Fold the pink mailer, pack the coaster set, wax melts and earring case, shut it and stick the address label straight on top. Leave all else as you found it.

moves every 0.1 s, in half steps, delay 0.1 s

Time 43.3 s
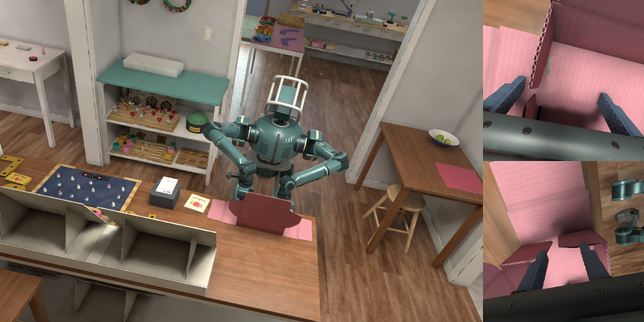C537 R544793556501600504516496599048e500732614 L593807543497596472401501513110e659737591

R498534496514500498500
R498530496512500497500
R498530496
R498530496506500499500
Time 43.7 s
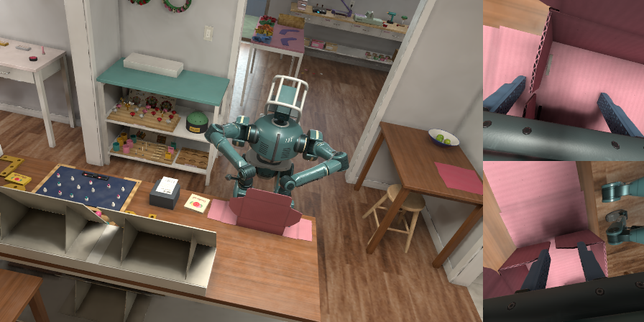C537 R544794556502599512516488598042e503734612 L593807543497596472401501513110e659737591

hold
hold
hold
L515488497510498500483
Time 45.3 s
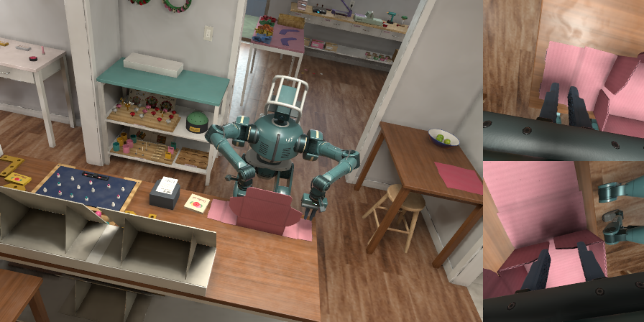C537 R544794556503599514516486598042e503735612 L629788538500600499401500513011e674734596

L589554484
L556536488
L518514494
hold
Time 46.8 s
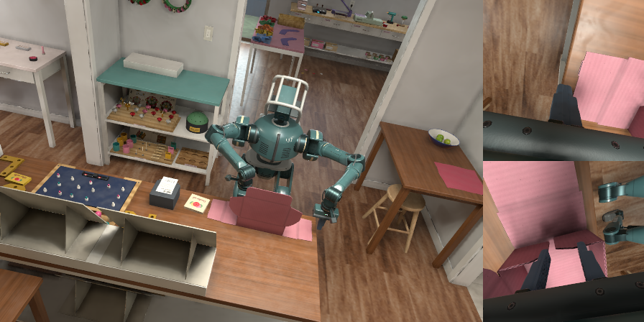C537 R544794556503599514516486598042e503735612 L642801536500600500401500517000e684741598

L490542497
L486522499
L477508500497500500500
L480500499486500502500
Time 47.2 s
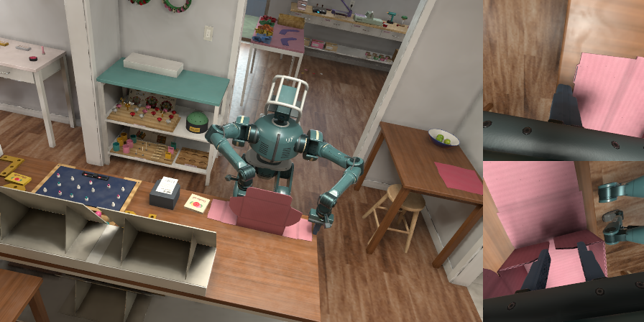C537 R544794556503599514516486598042e503735612 L639808536500600499402500521000e684745596

L490496500472500506500e536482526
L490494500470492515500
L490494502477484522500
L492496501489484530500
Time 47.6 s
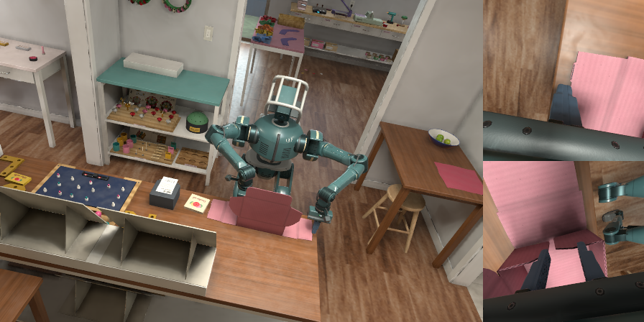C537 R544794556503599514516486598042e503735612 L639807537496598481401499516000e689742600

L490496500500488536500
L491496498506492538500
L491494498507496539500
L491496498509496540500
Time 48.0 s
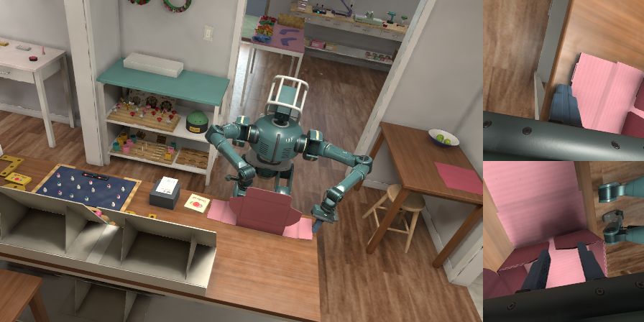C537 R544794556503599514516486598042e503735612 L638806537474594479403475508000e698746605

L491498498509494540500
L491498498510492539500
L491498498510492539500
L490500500510494539500
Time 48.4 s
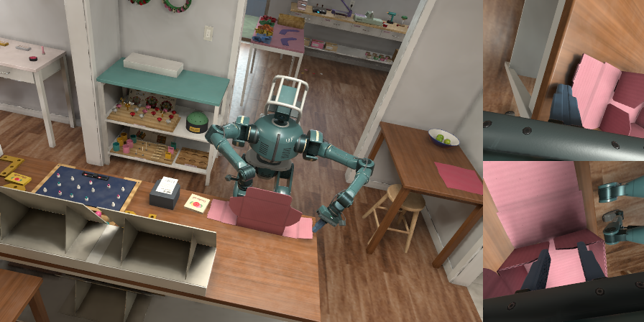C537 R544794556503599514516486598042e503735612 L638805537449584482414449501000e704753609

L487500500511496537500
L479498501511496532500
L470496502508496525500
L472492500506498515500e498502499
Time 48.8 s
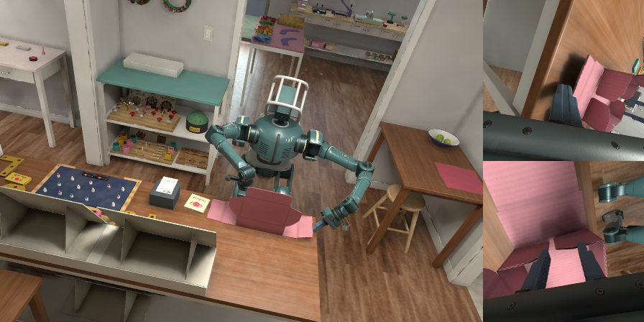C537 R544794556503599514516486598042e503735612 L635805538431570485430429494000e707759611

L476486501502500507510e497490497
L479474501500500500507
L479464501500500500513
L475460503
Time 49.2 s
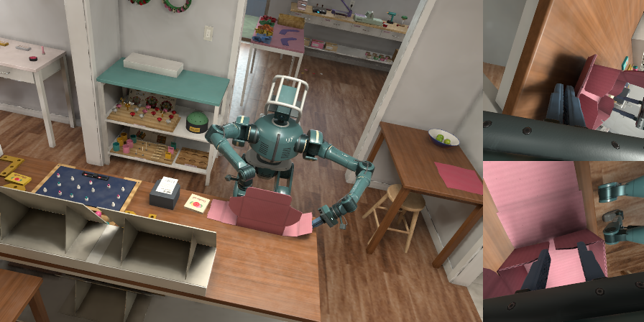C537 R544794556503599514516486598042e503735612 L630800538428568486433426493005e707758611

L469462503500500500516
L462470506497498500500
L457476506494494501515
L455486505490488500500
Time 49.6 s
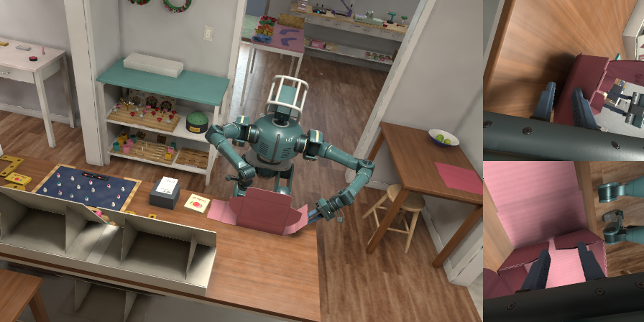C537 R544794556503599514515486598042e503735612 L624792540427567484433426493030e705755610

L453490504483484499511
L455494505482482501500
L454496507482480503500e498470506
L452498505482480503500
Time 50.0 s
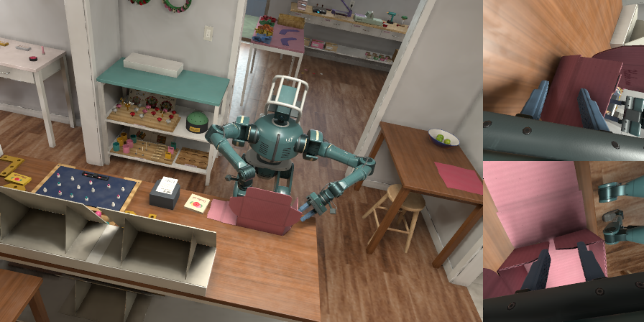C537 R544794556503599514516486598042e503735612 L614790541431564467434425494046e706752611

L452500505482482503500
L454504507483484502500
L458510507486486502500
L462508503487490494494
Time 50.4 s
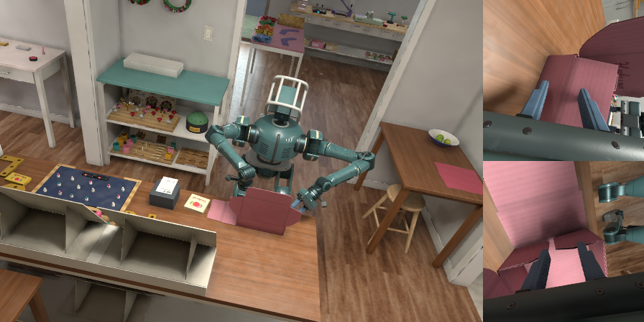C537 R544794556503599514516486598042e503735612 L605789542436557449436424496046e702743610

L468504495489498481500
L472506490491504470492
L481512492492504463500
L488520496493504461500e451462481
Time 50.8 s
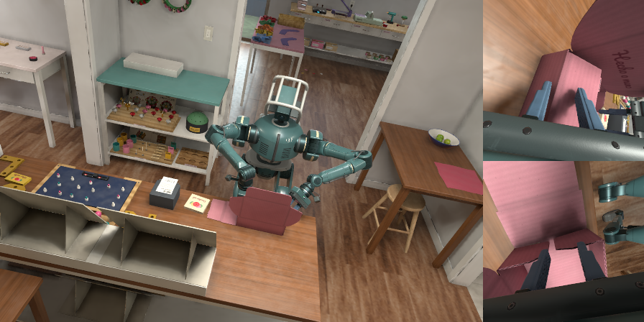C537 R544794556503599514516486598042e503735612 L600790542446561442425434501037e696739606

L488526498493506461500e450464483
L488530498494506462500e447470483
L490534497496506463500e447476483
L491538498496506463500
